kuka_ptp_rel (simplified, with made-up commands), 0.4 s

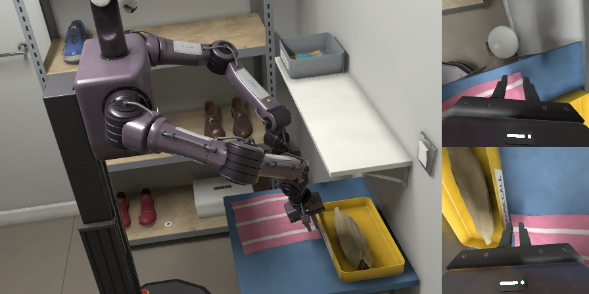R joints 79 31 -120 79 -38 -12 47, 562 -156 56, 29 10 -95, -96 0 -29, 14. L joints 75 11 -112 68 -60 -23 37, 554 79 62, 27 14 -95, 91 -37 21, 34. Torso joints 857. Base. Camera 240 -1318 1207, 4 82 -57, 99 -12 -9

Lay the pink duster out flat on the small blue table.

R: PTP_REL {A1 0.28, A2 0.53, A3 -0.26, A4 1.17, A5 0.01, A6 -0.33, A7 -0.65}
R: GRIP(17.6)
L: PTP_REL {A1 -0.16, A2 0.08, A3 0.32, A4 0.19, A5 -0.09, A6 -0.41, A7 1.00}
